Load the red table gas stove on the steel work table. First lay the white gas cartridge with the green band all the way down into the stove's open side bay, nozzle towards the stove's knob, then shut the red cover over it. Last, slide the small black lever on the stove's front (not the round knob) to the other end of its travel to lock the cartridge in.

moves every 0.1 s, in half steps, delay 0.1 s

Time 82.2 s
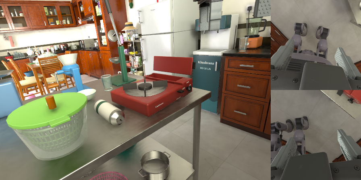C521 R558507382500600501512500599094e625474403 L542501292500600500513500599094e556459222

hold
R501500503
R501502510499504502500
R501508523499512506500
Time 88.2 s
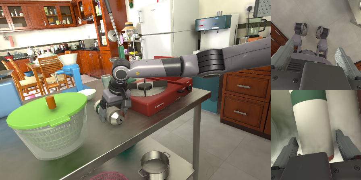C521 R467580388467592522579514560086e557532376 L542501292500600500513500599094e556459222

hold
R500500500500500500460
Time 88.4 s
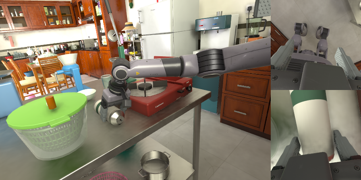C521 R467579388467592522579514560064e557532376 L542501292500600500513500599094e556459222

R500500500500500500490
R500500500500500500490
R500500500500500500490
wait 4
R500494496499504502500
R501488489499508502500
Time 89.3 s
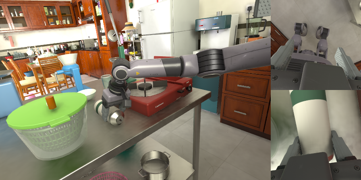C521 R467579388467592522579514560065e557532376 L542501292500600500513500599094e556459222

R502480476500518504500
R503476463501528507500
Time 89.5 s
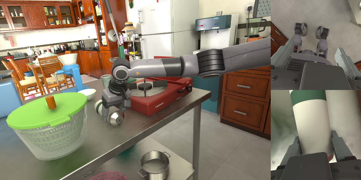C521 R468579387468592522580514558065e557532376 L541501292500600500513500599094e556459222

R506482448501536510500e494512485
R507490442501542510500e491516474
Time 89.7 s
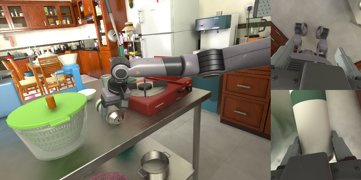C521 R468577383468591525585516549065e557532375 L542501292500600500513500599094e556459222

R508496438499546511500e487510470
R508500440499546511500e484498471
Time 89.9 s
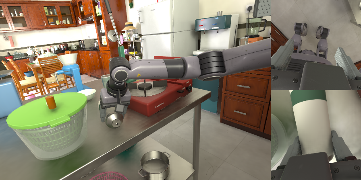C521 R469576377469590530591519536065e556534373 L542501292500600500513500599094e556459222

R508504445501542510500e484492471
R508508449500538509500e484492471
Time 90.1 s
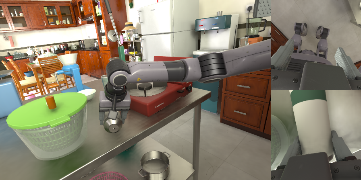C521 R470576371472590534595523519065e555534370 L541501292500600500513500599094e556459222

R507510463501528507500e489498475
R504510477500518504500e495500484
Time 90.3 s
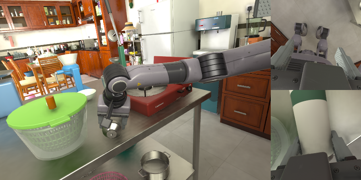C521 R471577365474589538597526505065e553533366 L542501292500600500513500599094e556459222

R502512488501508503500
R500510496502504501521
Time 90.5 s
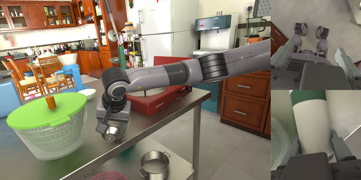C521 R471578362476589539596527498065e553533364 L542501292500600500513500599094e556459222

hold
hold
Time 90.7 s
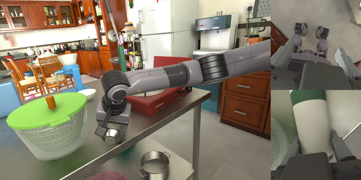C521 R471579362476589540596528497065e552534364 L542501292500600500513500599094e556459222

hold
hold
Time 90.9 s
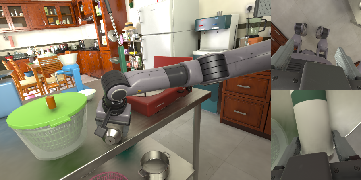C521 R471580362476589540596528497085e552534364 L542501292500600500513500599094e556459222

hold
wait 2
R501500510496498500500
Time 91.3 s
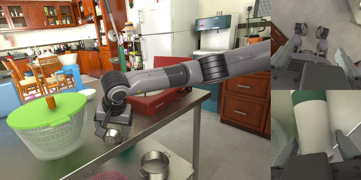C521 R471580362476588540596528497086e552534364 L542501292500600500513500599094e556459222

R502498524491498500500
R503498548484496500500
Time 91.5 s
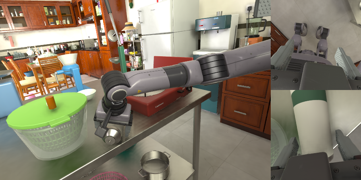C521 R472580362476589539596527497086e553534364 L542501291500600500513500599094e556459222

R504498562478494502500
R505498569476494502500
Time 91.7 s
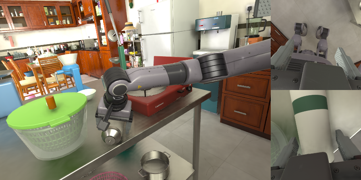C521 R472579367475591534596527497086e554534368 L542501291500600500513500599094e556459222

R505498569477494501500
R504500566477494501500
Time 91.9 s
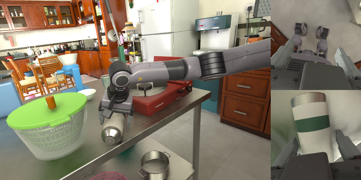C521 R472579374474593526596528497086e557533374 L542501292500600500513500599094e556459222

R502500561479494500500
R501502542486496501500
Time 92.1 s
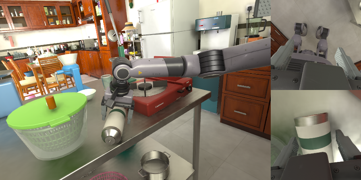C521 R472579381473595517596528496086e558533378 L542501291500600500513500599094e556459222

R501502523493498501500
R500502509497498501500
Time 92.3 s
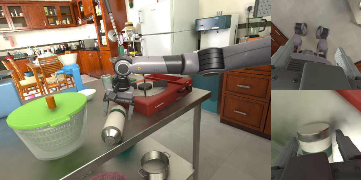C521 R473579387473596511596528497086e559532379 L542501292500600500513500599094e556459222

R500500504
hold
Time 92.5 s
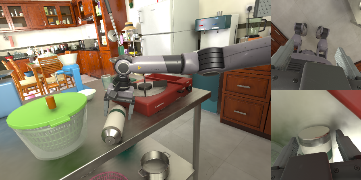C521 R473579388473596510596528497086e559531379 L542501292500600500513500599094e556459222

R500500500500502500460
R500500500500500500460
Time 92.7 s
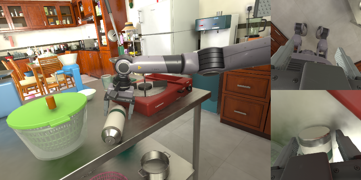C521 R473579388472596510596528497086e559531379 L542501292500600500513500599094e556459222

R500500500500500500460
hold
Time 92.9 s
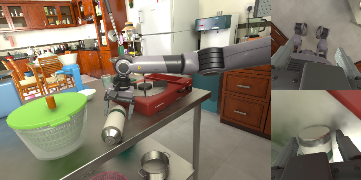C521 R473579388473596510596528497086e559531379 L542501292500600500513500599094e556459222

hold
R501500498500500500460
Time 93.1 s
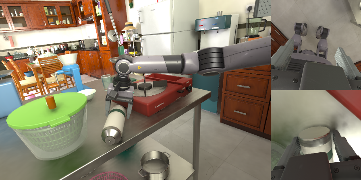C521 R473579388472596510596528497065e559531379 L542501292500600500513500599094e556459222

R500500500500500500490
R500500500500500500490
R500500500500500500490
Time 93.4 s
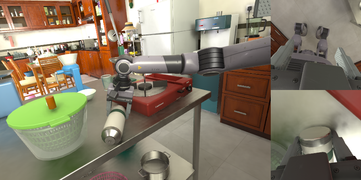C521 R473579388473596510596528497065e559531380 L542501292500600500513500599094e556459222

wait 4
R500490500
R500476500
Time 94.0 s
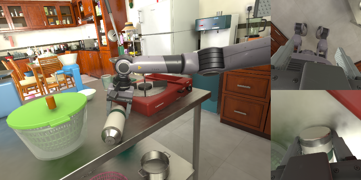C521 R473579388473596510596528497065e559531379 L542501292500600500513500599094e556459222

R503454502500498500500
R508436507
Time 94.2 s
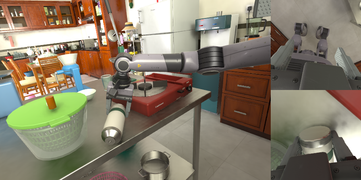C521 R473576388473596510596528497065e559531380 L542501292500600500513500599094e556459222

R516420520497494501500
R525416537497490501500
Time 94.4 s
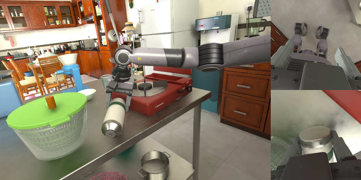C521 R474569389473596510596528498065e560528381 L542501292500600500513500599094e556459222

R537420557498484499500
R542430567498480499500e527474538
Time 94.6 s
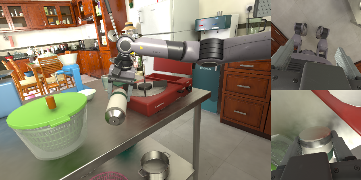C521 R477560394472596509596528503065e561525385 L542501292500600500513500599094e556459222

R547440575498478499500e528480536
R550448579498478499500
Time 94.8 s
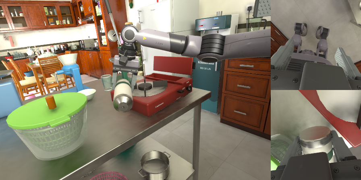C521 R481553402472596506596527510065e564522389 L542501292500600500513500599094e556459222

R554456583502478497500
R557460583508478493500
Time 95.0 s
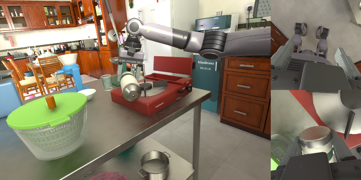C521 R487548410472596504595527519065e568520393 L542501292500600500513500599094e556459222

R561462580517478487500
R564464582524478482500
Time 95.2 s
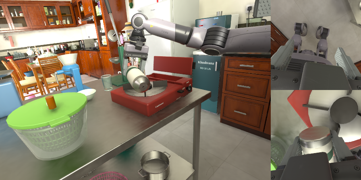C521 R493544419474596507593523528065e571517396 L542501292500600500513500599094e556459222

R561466587530478480500
R558466597534476480500
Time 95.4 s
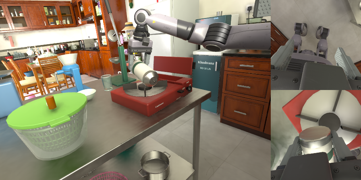C521 R499541429480597515592513538065e573514398 L542501292500600500513500599094e556459222

R553466601536476481500
R551470605537478484500
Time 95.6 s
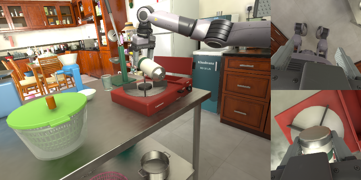C521 R505538439485595526588501547065e575511400 L542501292500600500513500599094e556459222

R551478605537482484500
R552490603537486484500
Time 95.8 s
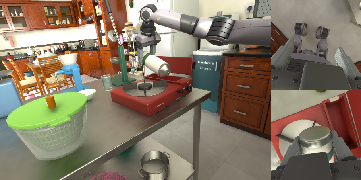C521 R510535450488592538584489553065e578509401 L542501292500600500513500599094e556459222

R552508598537492487500
R548520589535496487500
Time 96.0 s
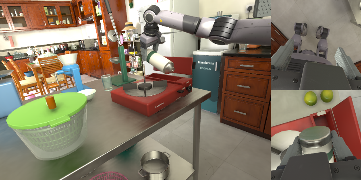C521 R516534461491586550581477554065e581509404 L542501292500600500513500599094e556459222

R538522567526498491500
R523516541515500494500
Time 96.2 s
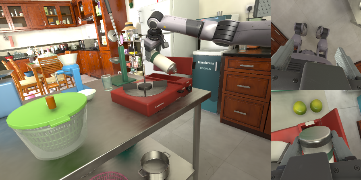C521 R521537470493580560579467552065e586512406 L542501292500600500513500599094e556459222

R511508518508500498500
hold
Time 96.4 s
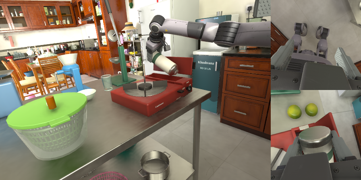C521 R523538474494577564579464550065e588513408 L542501292500600500513500599094e556459222

hold
hold
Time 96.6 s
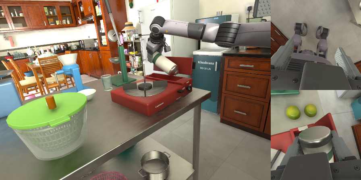C521 R523539474494576565579464550065e589514408 L542501292500600500513500599094e556459222

hold
R501496498499500497500
R499496497
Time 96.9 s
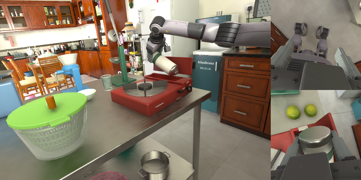C521 R523539474494576564579464550065e589514408 L542501292500600500513500599094e556459222

hold
hold
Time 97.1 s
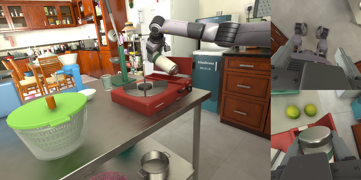C521 R522538474495576564578463550065e588513408 L542501292500600500513500599094e556459222

hold
R499508502498502499500
R496518503497502498500
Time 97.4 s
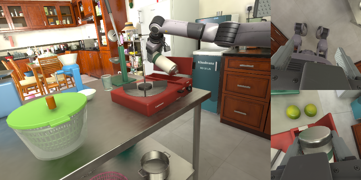C521 R522538474495576564578463550065e588513407 L542501292500600500513500599094e556459222

R491534504494502499500
R491546504494502499500
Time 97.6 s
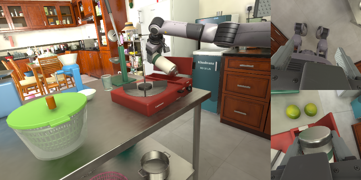C521 R522541475495577564579464550065e587514407 L542501292500600500513500599094e556459222

R492554502
R497554501
